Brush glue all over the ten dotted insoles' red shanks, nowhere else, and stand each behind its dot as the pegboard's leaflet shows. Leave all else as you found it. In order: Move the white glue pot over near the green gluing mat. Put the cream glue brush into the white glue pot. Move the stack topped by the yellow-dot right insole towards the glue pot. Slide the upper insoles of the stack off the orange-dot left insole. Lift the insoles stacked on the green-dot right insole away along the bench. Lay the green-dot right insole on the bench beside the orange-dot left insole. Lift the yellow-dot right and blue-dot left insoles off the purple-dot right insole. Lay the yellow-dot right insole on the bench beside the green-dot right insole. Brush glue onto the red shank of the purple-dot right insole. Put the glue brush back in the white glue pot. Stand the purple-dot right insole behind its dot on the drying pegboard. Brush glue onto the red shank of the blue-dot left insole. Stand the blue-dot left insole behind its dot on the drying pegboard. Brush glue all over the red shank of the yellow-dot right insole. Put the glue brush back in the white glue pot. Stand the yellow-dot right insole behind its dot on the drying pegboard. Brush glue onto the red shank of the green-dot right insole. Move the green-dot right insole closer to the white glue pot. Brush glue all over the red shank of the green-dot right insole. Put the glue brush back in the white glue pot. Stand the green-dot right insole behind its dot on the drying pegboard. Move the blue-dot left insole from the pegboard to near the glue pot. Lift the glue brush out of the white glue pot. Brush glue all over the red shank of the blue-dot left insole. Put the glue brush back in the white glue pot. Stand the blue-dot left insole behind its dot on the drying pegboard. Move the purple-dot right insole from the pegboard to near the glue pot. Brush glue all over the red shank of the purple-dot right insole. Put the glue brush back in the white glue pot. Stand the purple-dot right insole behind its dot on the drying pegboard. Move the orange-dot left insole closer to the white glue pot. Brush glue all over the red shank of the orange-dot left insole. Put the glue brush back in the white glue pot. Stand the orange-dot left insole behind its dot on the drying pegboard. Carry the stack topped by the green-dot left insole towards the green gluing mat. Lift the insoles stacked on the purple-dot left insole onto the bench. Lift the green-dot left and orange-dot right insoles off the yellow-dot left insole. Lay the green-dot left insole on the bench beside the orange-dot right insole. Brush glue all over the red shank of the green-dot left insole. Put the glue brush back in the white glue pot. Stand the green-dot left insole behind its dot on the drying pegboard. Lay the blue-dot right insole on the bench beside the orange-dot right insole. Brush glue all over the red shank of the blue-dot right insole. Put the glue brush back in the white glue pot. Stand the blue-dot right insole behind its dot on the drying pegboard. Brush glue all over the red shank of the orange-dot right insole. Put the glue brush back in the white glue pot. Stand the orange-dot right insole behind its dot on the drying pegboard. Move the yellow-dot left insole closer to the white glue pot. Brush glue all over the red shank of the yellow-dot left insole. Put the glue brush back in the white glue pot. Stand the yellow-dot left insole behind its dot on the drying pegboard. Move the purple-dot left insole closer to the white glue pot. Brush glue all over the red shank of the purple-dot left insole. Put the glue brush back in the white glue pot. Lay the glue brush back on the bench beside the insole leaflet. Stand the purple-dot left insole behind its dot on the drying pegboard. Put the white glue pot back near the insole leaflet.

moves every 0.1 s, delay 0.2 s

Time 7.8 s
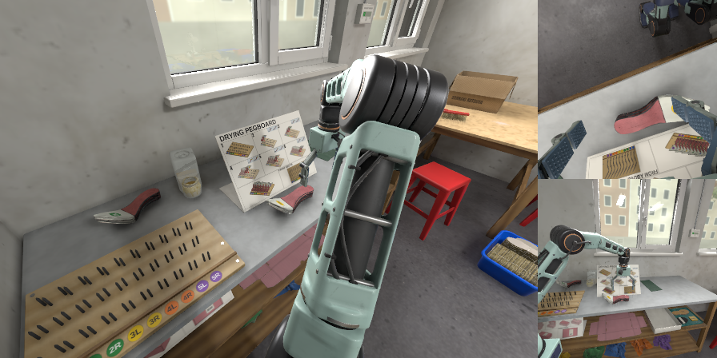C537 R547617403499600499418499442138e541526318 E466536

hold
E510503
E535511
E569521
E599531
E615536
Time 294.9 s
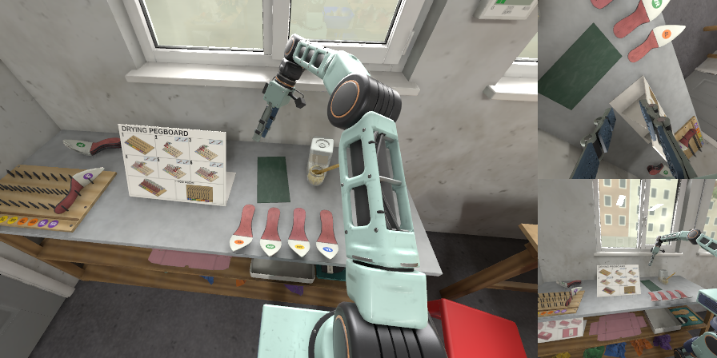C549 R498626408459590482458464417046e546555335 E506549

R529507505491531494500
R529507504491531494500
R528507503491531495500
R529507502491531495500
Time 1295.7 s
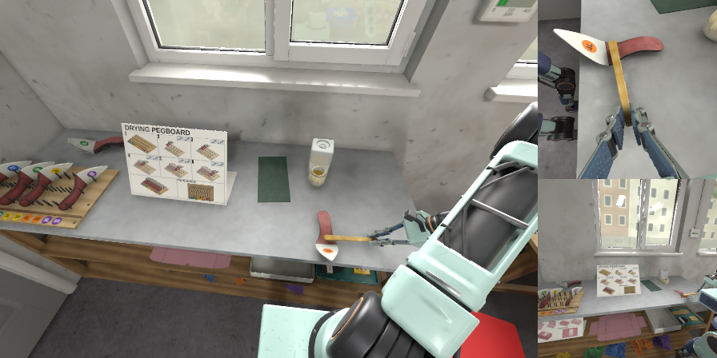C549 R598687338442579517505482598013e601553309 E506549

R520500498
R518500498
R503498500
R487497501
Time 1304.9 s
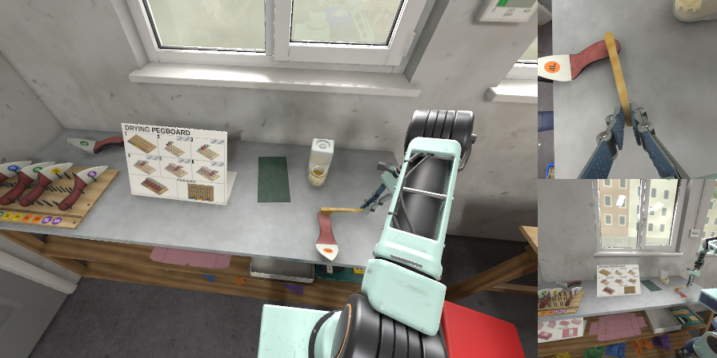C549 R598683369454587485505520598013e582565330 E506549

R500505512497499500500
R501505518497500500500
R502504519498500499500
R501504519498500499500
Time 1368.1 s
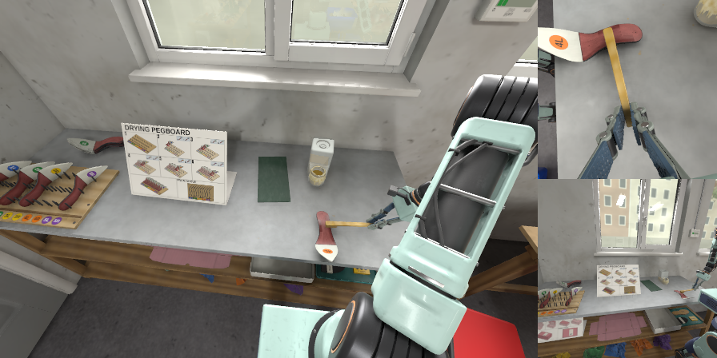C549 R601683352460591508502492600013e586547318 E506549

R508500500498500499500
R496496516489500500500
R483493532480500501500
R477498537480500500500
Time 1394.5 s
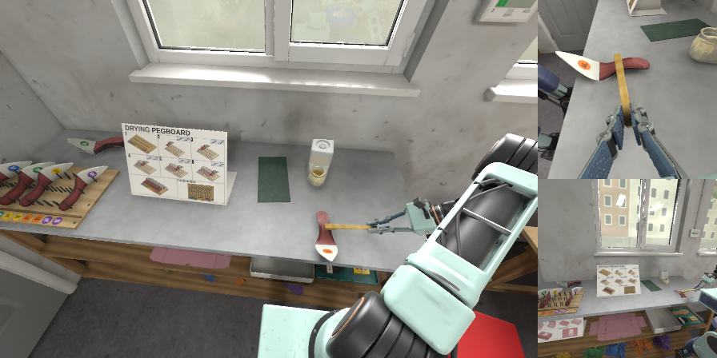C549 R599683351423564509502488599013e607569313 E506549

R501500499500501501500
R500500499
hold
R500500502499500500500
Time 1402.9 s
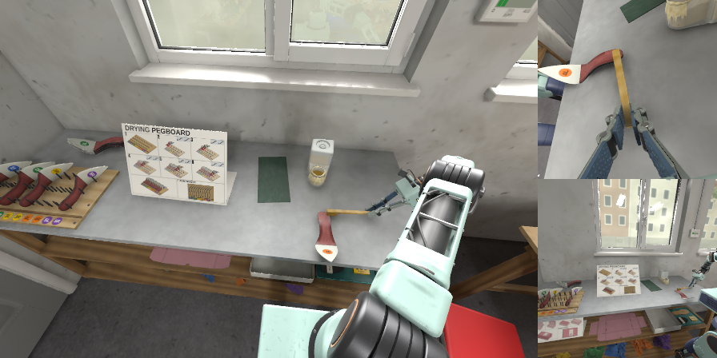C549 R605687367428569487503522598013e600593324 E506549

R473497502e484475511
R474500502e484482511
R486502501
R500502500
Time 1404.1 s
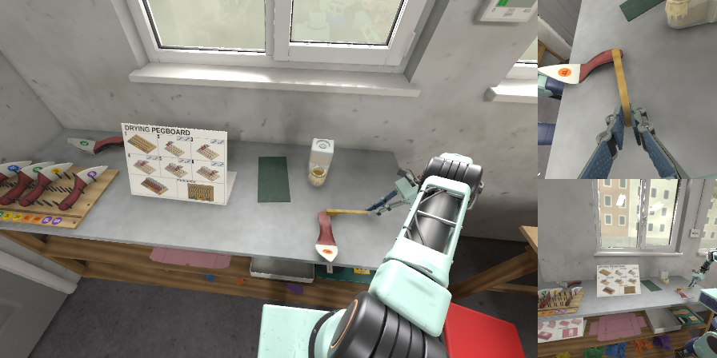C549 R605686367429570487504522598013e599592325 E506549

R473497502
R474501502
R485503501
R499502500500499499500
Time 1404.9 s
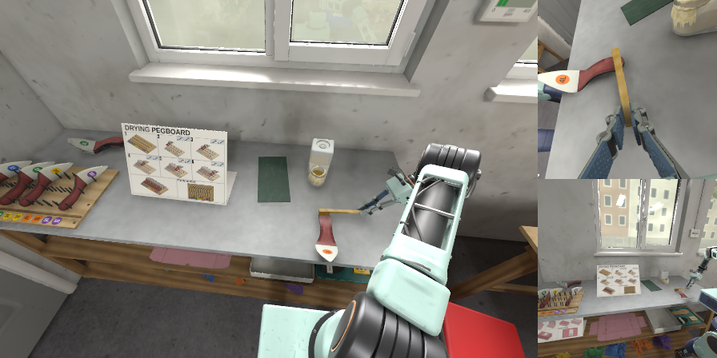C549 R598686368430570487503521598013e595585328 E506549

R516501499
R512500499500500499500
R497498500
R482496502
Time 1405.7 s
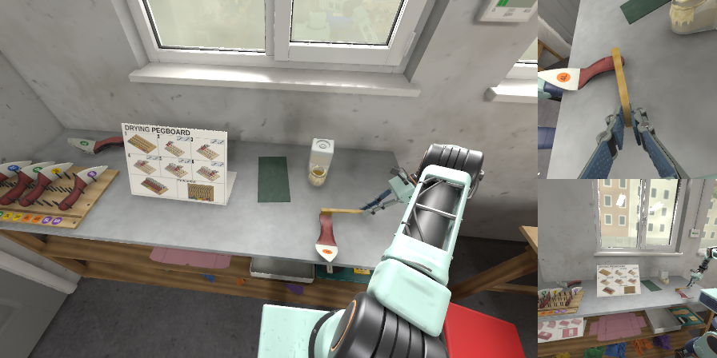C549 R597686368431571487503521598013e595585327 E506549

R510501499
R516500499500500499500
R518500499
R518501499
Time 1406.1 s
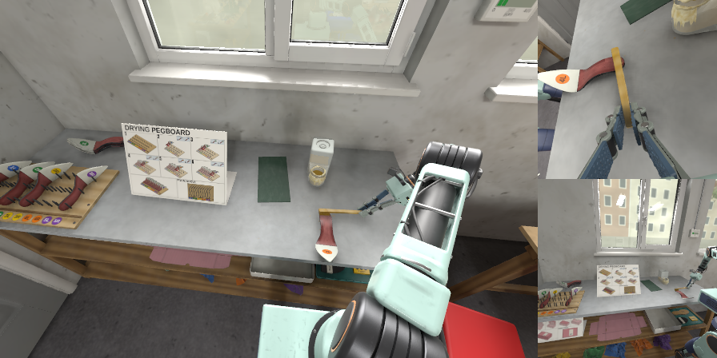C549 R598686368431571487503521598013e594584328 E506549

R516500499
R512500499
R497498500
R481497501
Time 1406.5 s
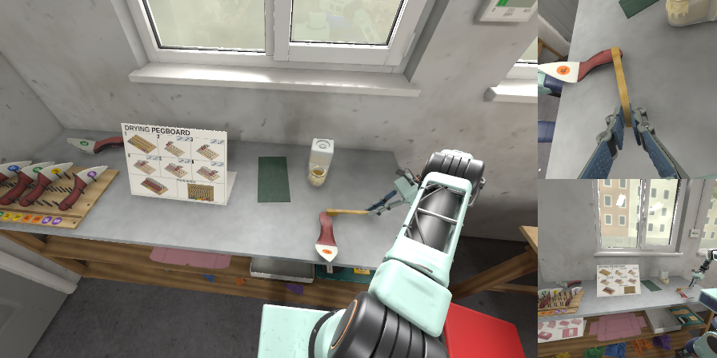C549 R605686368432572487504521598013e598589326 E506549

R473497502
R474500502
R487502501
R499502500500500499500
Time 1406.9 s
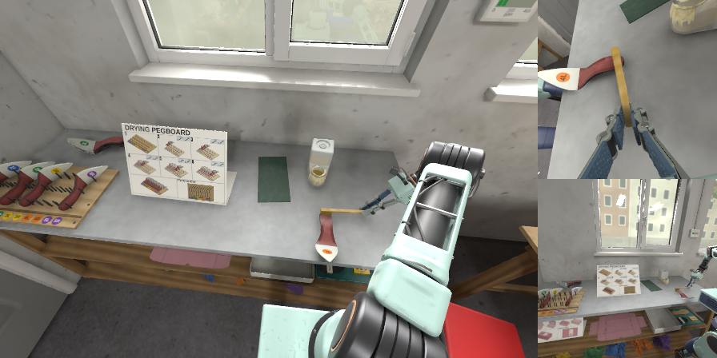C549 R597685368432572487504521598013e595583327 E506549

R510502499
R516501499
R518500499
R517499499
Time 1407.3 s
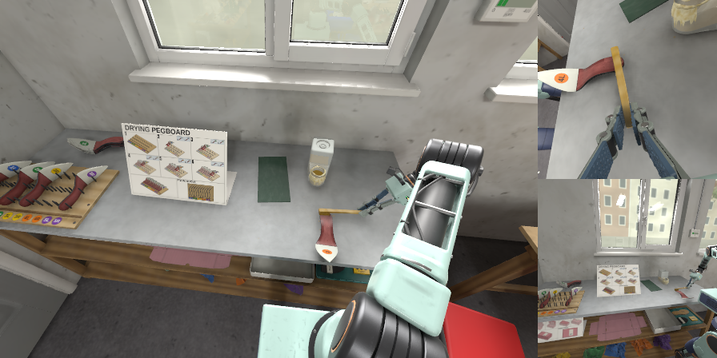C549 R598686368433573487504521598013e594582328 E506549

R515500499500500499500
R512500499
hold
R501500500
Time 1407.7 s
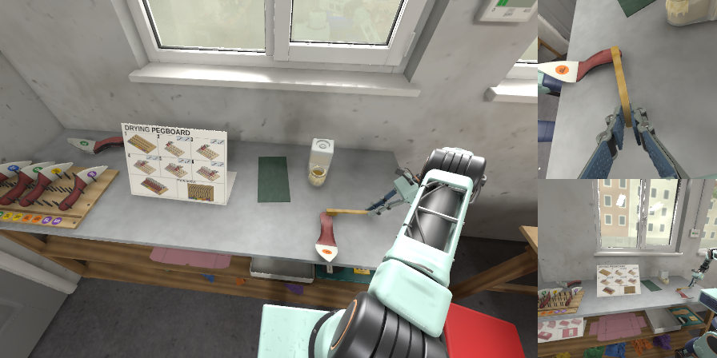C549 R605686368433573487504521598013e597587326 E506549

R500500500
hold
hold
hold
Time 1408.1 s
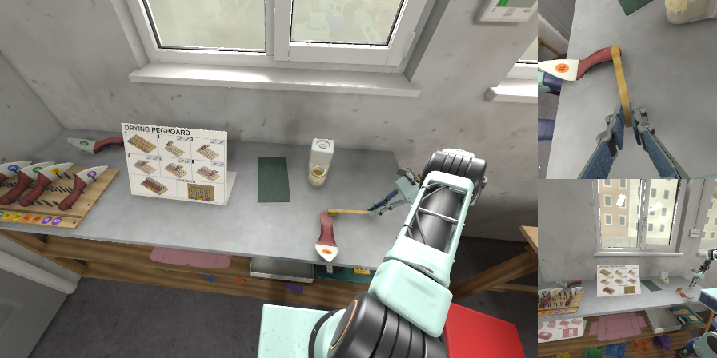C549 R606686367433573487504521598013e598588325 E506549

hold
R494498493500504500500
R487497486500508500500e493468502
R480498491500506500500e489471503
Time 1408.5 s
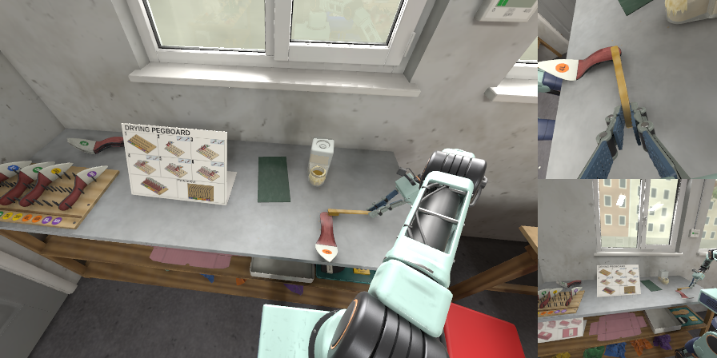C549 R605686367433573487505521598013e598588325 E506549

R477500500
R486502502
R499502500
R510502499500500499500
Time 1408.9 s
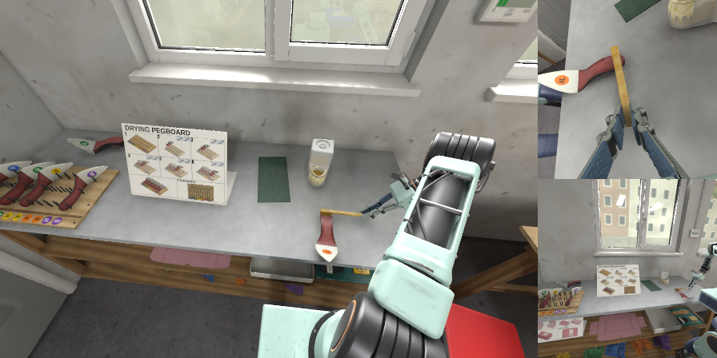C549 R598686364432573492512521597013e594577326 E506549

R516501498500500499500
R517500497
R517500497
R516500498
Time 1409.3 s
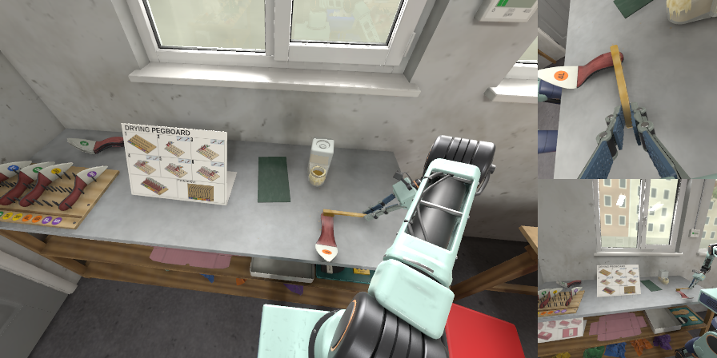C549 R602686364433574492511521597013e595579326 E506549

R512500498500500499500
R498498500
R482496503
R474498504
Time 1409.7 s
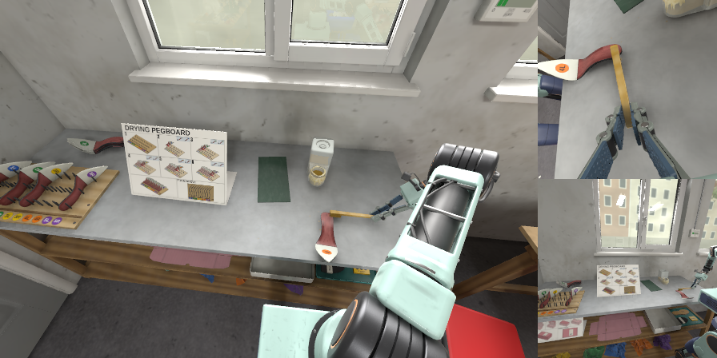C549 R607686363433574492512521597013e598582324 E506549

R475501504
R486502502
R498502501
R509502499500500500500
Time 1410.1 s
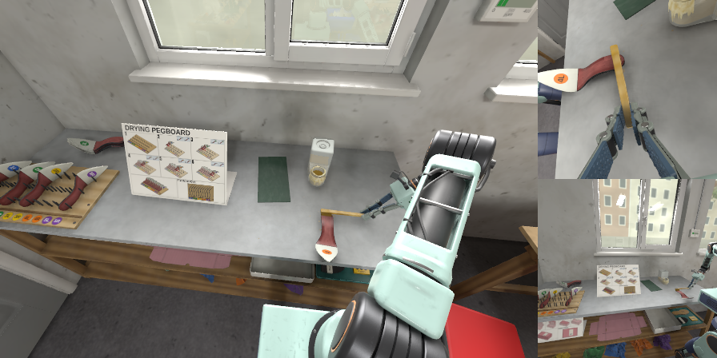C549 R597686364434574492512521597013e594576327 E506549

R515501498
R518499497
R517499497500500499500
R516500497
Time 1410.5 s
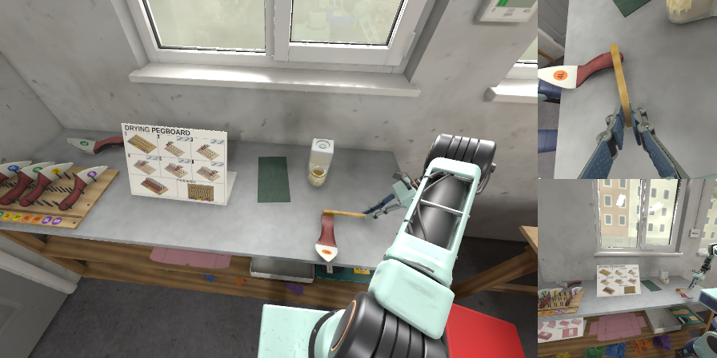C549 R601686364434574491512521597013e595578326 E506549

R512500498
R498498500
R482497503
R473498505
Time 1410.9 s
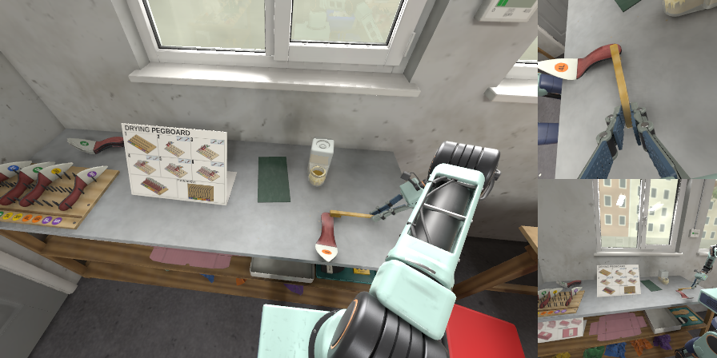C549 R607686363434575491512521597013e598581324 E506549

R474501504
R486502502
R499502500500499500500
R510501499
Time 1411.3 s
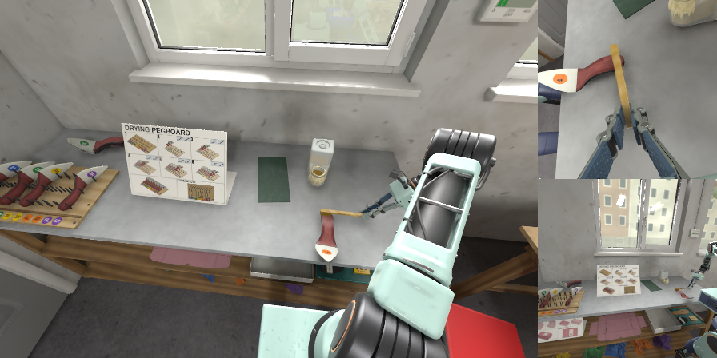C549 R598686364435575491512521597013e593575327 E506549

R516501498500500499500
R518500497
R517500497
R516500497
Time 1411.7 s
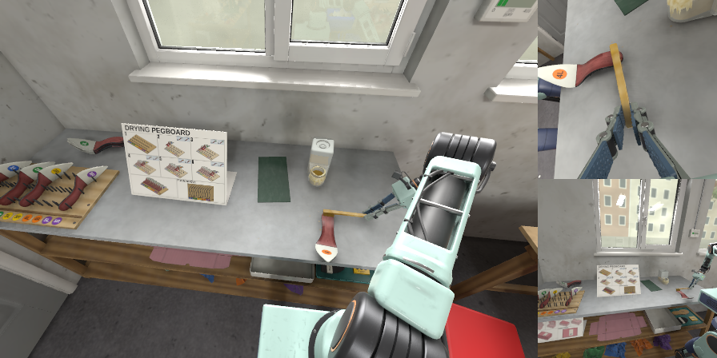C549 R602686364435576491511521597013e594577326 E506549

R512500498
R497498501500500499500
R482496503
R474497504e483485510
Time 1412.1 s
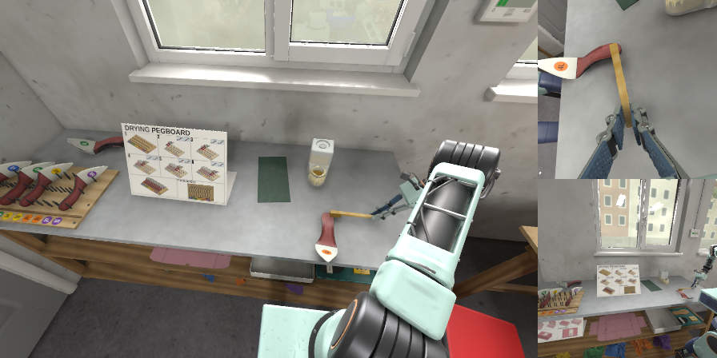C549 R607686363435576491511521597013e598580325 E506549

R474501504e484489509
R486503502
R499502501
R509501498
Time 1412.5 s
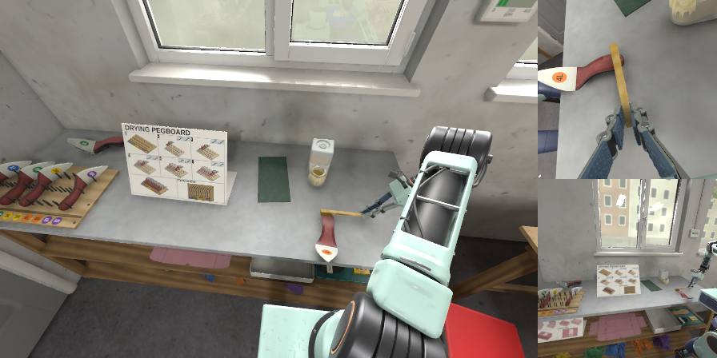C549 R597686364436577491511521597013e592574327 E506549

R515500498500500499500
R518500497
R518501497
R516501499
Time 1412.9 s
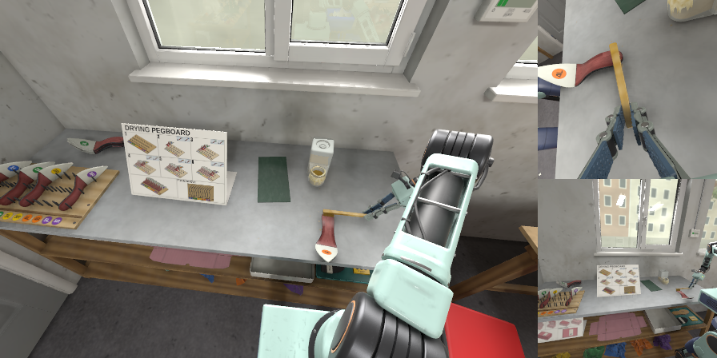C549 R601686364437577491511521597013e593576327 E506549

R512500498
R497493485503500499500
R483486472508500498500
R477488467516500497500
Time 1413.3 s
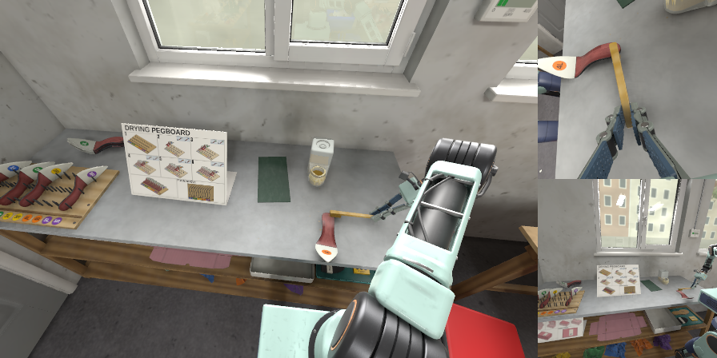C549 R607686362437577491512521597013e596580325 E506549

R479496467524499497500
R485499474521499498500
R493499487
R498500498501499500500
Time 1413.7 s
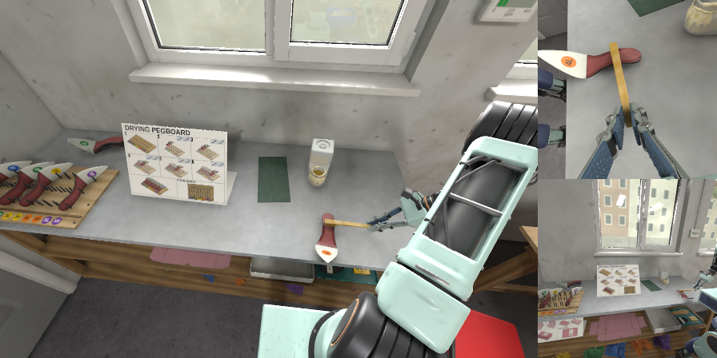C549 R598683348440579513512493599013e596556317 E506549

hold
hold
R504499509487504502500
R508500519476507503500
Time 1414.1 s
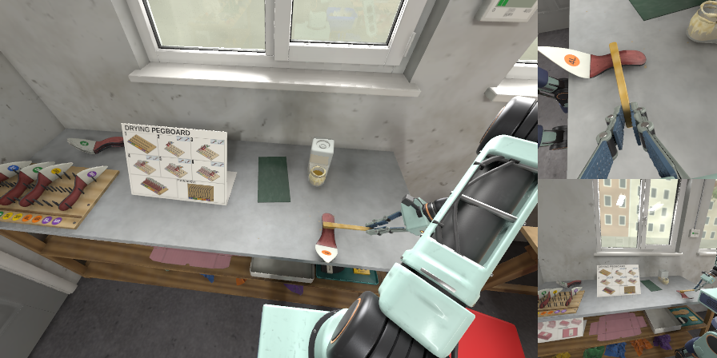C549 R597682346440579516511489599013e598553313 E506549

R510505529477504503500
R507509531484502503500
R492508521
R478504510499500500500
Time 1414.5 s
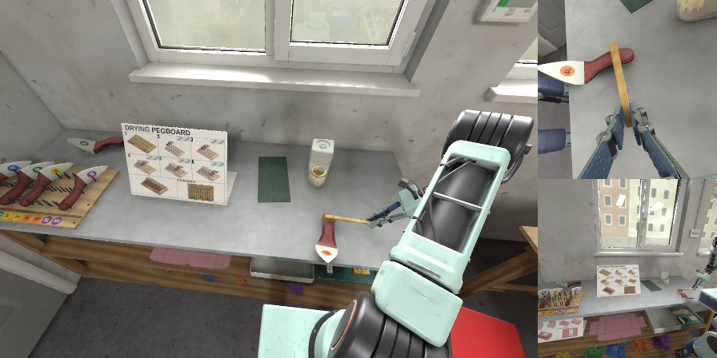C549 R601683356438578497517518597013e594563322 E506549

R483501503
R498501500500500499500
R513502497
R522501495
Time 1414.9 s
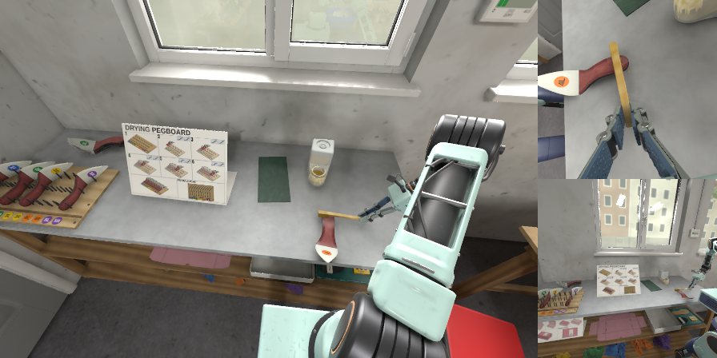C549 R595685360438578494517521596013e591567326 E506549

R526500494500500499500
R524499495
R504498499
R483497503
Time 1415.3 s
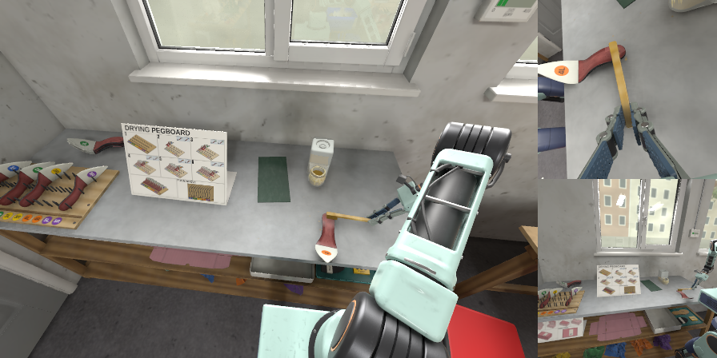C549 R603685358438578494517521596013e594570325 E506549

R472498506
R472500506e483490508
R485502504
R499502501
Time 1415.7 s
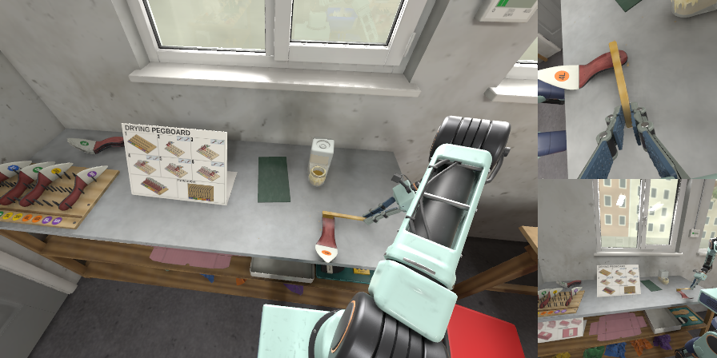C549 R597685359439579494518521596013e592567325 E506549

R513501497500500500500
R521501495500500499500
R526500494
R524500495500500499500
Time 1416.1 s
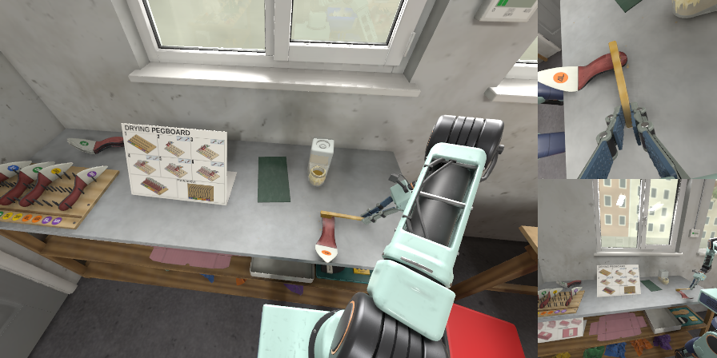C549 R599685359439579494517521596013e590567326 E506549

R504498499
R482497504
R472498506
R473500506
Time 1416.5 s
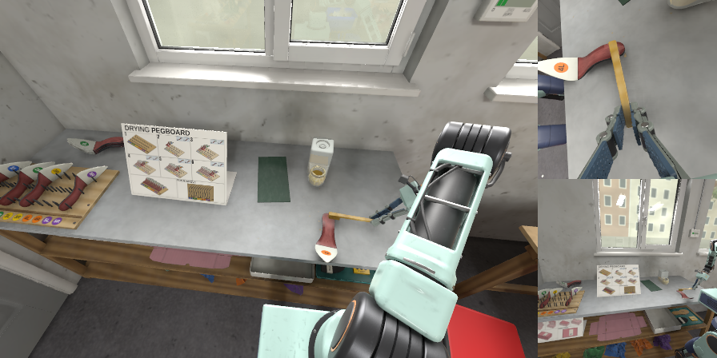C549 R603685358440579494518521596013e594570325 E506549

R484502503
R498502501499499500500
R512501497
R522500495500500499500
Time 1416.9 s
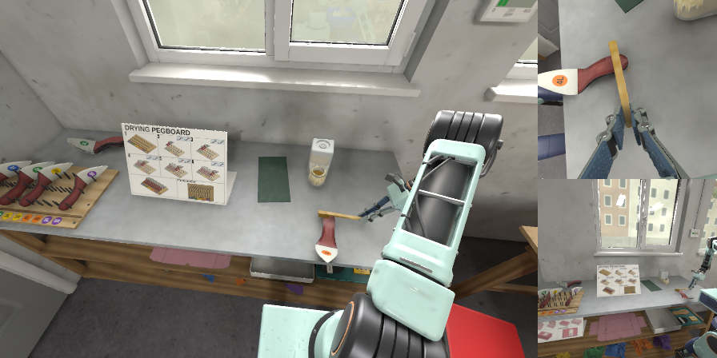C549 R595685359440580494518521596013e589565327 E506549

R527500494
R524500495
R505499499
R483497504
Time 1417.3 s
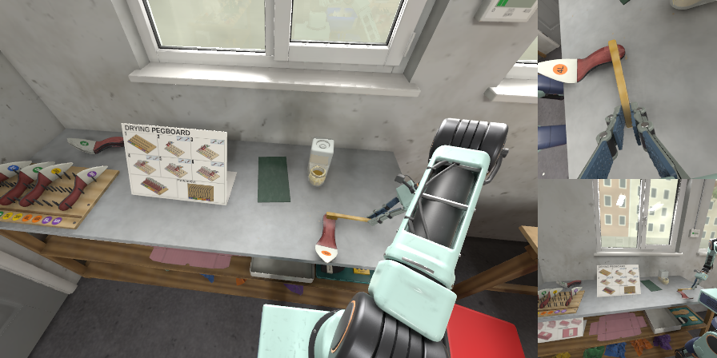C549 R604685358441580493517521596013e592568325 E506549

R471498506
R473500506
R485502504
R499502501500500500500
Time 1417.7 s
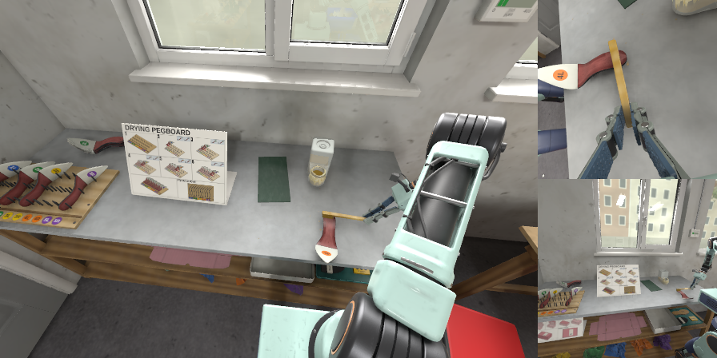C549 R597685359441581493517521596013e590566326 E506549

R512502497500500499500
R522500495
R527500494
R524500494
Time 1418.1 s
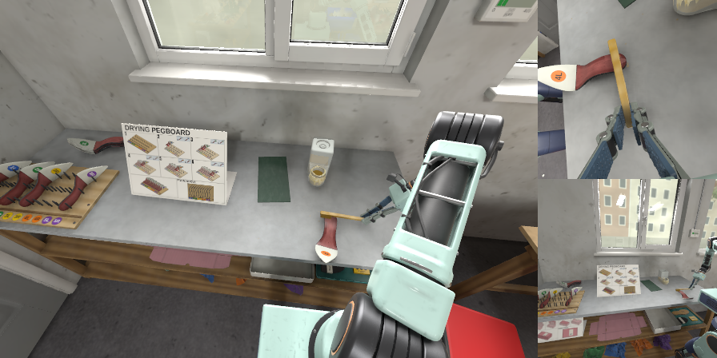C549 R598685359442581493517521596013e589566326 E506549

R503499499
R483496504500500499500
R472497507
R473500506
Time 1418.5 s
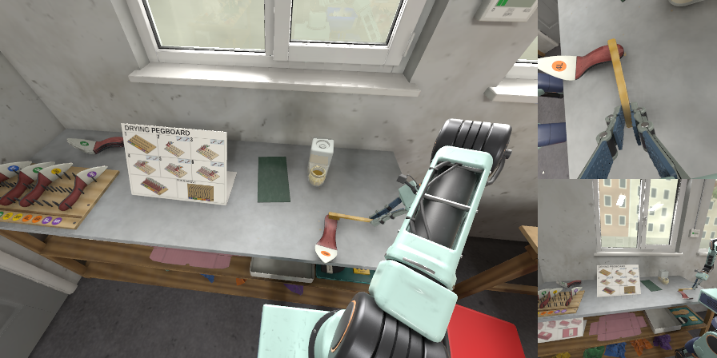C549 R603685358442581493518521596013e593568325 E506549

R485502503e489498506
R498503500e496503504
R512502497499500500500e505506499
R522500495
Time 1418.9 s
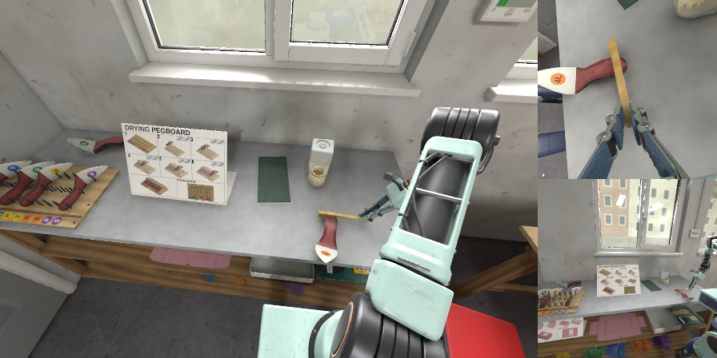C549 R595685359443582493518521596013e587564327 E506549

R527500494500500499500
R523500496
R504498499
R483497503
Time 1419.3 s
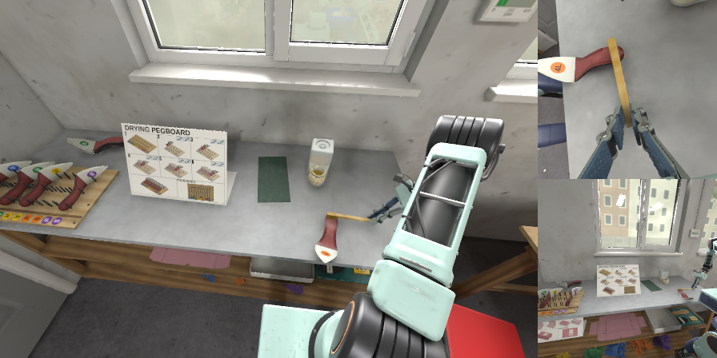C549 R604685358443582492518521596013e590567326 E506549

R472498506
R473500506
R485502504500499500500
R498502501
